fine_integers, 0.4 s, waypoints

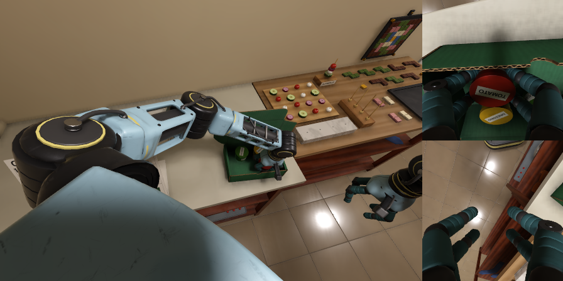R 497 -182 207, -1 0 -100, 15 99 0, 39, tips 18 -27 131, 19 28 132, -19 28 131, -19 -27 131. L 517 103 43, 12 12 -98, -70 72 1, 34, tips 19 24 130, 19 -25 131, -19 -27 131, -19 27 131. Base. Head 41 56. Camera 109 46 739, 42 37 -83, 66 -75 0
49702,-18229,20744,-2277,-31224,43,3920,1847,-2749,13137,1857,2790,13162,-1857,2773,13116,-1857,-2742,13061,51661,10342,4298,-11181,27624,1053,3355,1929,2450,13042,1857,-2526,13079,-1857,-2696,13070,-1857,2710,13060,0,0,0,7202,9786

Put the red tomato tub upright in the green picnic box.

49709,-18225,20734,-2277,-31221,43,3927,1848,-2743,13141,1857,2801,13156,-1857,2783,13110,-1857,-2845,13020,51611,10445,3805,-11150,27592,984,1901,1851,895,12593,2057,-226,12279,-1657,-297,12270,-1657,610,12360,2,8,-2,7199,9786
